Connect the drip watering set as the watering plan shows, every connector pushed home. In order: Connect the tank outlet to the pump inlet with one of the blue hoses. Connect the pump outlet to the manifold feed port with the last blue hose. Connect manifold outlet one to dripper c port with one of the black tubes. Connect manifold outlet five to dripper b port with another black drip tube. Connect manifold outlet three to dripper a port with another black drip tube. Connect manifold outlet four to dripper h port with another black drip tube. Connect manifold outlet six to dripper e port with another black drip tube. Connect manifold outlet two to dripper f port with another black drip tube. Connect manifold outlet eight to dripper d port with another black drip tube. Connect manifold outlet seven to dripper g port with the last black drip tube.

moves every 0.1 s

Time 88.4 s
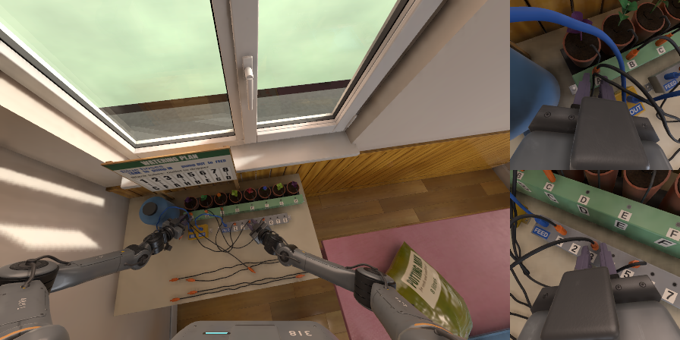C566 R495740279452573549572500569021e587646221 L410734285530574561590500456020e370611229 E500566

R507483493499500499500e517494500 L481494461500501501500e489489486
R507481493498500498500e517493502 L479495456499502502500
R506479495496501496500 L478493455498506504500
R506477494493502495500 L478493453497510506500
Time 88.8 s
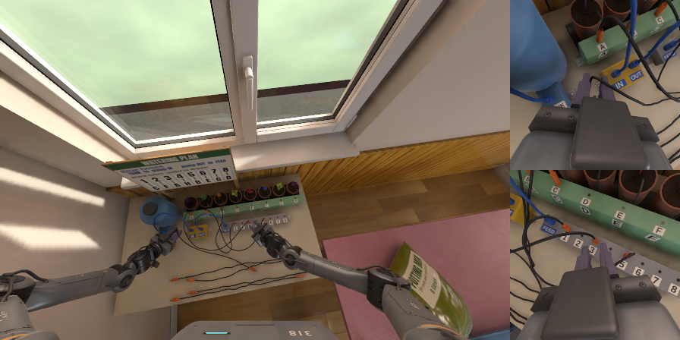C566 R498732275455576547573500569021e595643221 L401731266530576558588502452021e365605222 E500566

R505475495492502494500 L481493457496512509500
R505474495492502494500 L489493463496513510500
R505475494492502494500 L499494474495514510500
R504477492491502493500 L507495483495515510500
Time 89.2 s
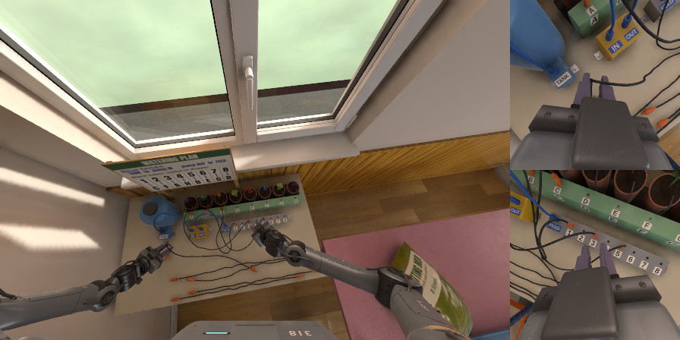C566 R500721273463584540575502566021e599641221 L395729250529583549578510438021e360596218 E500566

R500480489491502493500 L513496490495515511500
R496484484491503493500 L516497493495514511500
R495490477491503493500 L518497494495514510500
R495494474491502493500 L517496494494514510500
